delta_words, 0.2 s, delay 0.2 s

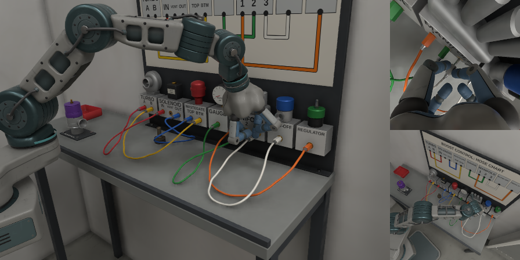R 141 335 806, 30 92 25, 72 -5 -69, 27, tips 0 -26 162, 2 0 152, 0 20 124, -21 0 124. Base. Camera 431, -2 36 93, 100 5 0

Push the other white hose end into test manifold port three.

R right 6 up 1 away 7 tipaway 7 ccw 1 tipright 6 close 15t500509497i499500500m500501501r500500500 B500500500
